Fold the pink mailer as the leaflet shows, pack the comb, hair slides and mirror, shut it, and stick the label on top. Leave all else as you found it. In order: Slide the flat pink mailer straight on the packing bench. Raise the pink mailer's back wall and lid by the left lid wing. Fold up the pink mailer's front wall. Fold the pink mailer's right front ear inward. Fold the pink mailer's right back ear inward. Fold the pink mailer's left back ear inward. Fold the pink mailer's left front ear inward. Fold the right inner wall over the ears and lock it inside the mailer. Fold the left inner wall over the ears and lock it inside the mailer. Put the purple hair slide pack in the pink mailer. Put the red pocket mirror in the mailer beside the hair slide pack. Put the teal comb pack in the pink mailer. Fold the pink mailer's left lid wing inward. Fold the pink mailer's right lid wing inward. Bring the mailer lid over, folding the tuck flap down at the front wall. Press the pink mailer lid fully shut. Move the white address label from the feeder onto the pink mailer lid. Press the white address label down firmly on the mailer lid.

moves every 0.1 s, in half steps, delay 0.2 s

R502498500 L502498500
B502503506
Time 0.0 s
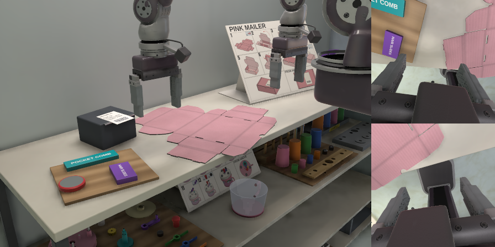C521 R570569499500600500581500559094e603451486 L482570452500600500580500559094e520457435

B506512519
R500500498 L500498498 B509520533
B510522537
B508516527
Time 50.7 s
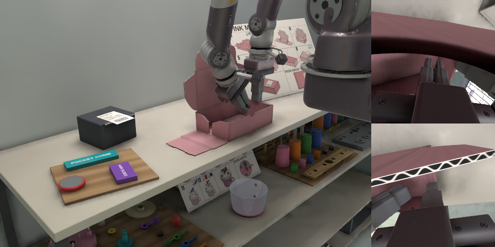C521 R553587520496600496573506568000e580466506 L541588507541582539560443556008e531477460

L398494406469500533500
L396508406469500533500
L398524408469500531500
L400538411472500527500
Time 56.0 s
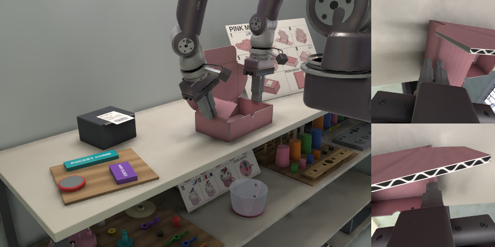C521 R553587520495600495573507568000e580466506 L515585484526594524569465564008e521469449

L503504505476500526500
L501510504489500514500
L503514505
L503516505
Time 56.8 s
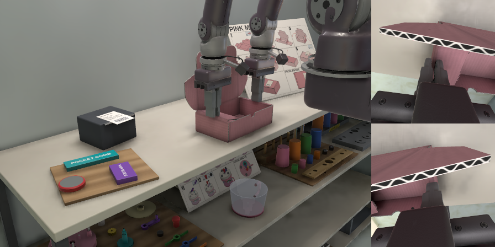C521 R553587520495600496573507568000e580467506 L517586485500600500574500568008e532466460

hold
L500510502
R502516498
R489502484488500510500
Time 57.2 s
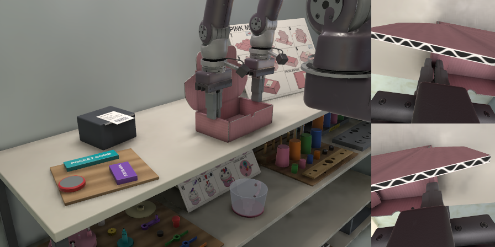C521 R553587520495600495573507568000e580467506 L517587485500600500574500568007e532467461

R469480463475500525500
R445468446464500538500
R433468440458500545500
R427480436458500547500
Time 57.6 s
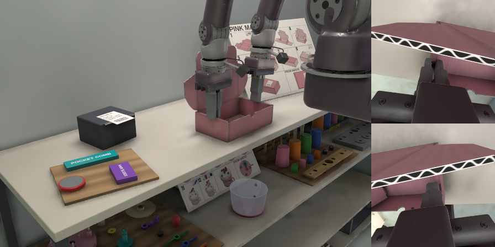C521 R551586517488598487572518567000e581466507 L517587486500600500574500568008e532467461

R427490438460502545500
R427502436468502536500
R427512434481500523500
R444528446491500513500
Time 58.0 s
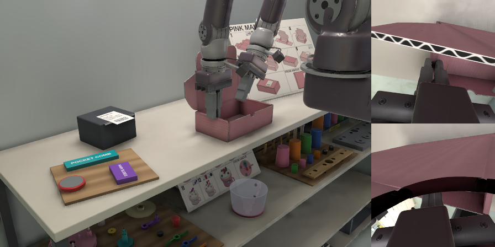C521 R536582504460583462561556556000e581470509 L517587486500600500574500568008e532467461

R468544467
R487552485 L501510496508500491500
R493546495 L503508496519500477500
R495538495 L501508494529500467500
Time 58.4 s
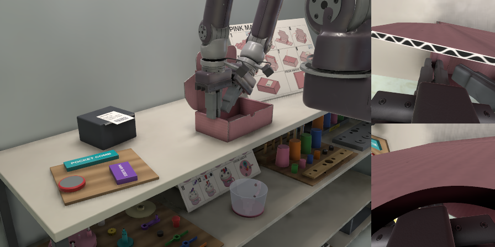C521 R524588493452575455555566551000e574479506 L517587486500600500574500568008e532467461

R492530490 L501508496537500458500
R489524485500500500500 L502506498542500455492
R485520483 L500508498536500462500
R483512484 L498512498525498476500
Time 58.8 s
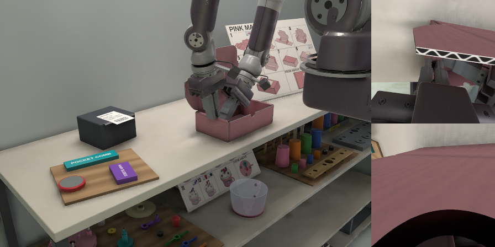C521 R522596492451574455555567551000e571487506 L517587486521596518571472565008e524468453

R485506483
R483502482 L506514501500500500500
R482496480 L507516504495500503500
R482494480
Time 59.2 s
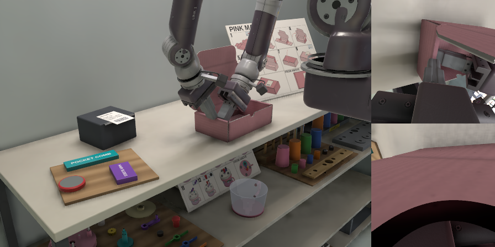C521 R520598490451574455555567551000e569490505 L516587485538585536563448558000e515474447

R483494482 L509518506
R488496487 L509518504497500504500
R490498490 L509520504482500517500
R492502490 L508520502469500533500
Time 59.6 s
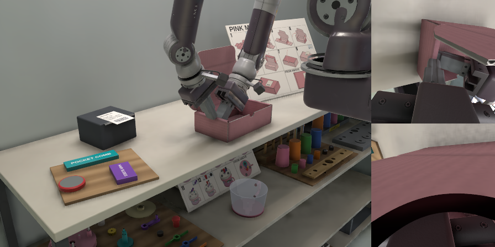C521 R518597488452575455555566551000e568489503 L516587485536587534564450559000e516473447

R493506493 L508522502464500538500
R495508495 L508524500469502533500
R496512497 L506526501477502524500
R500512500 L506526499482502519500
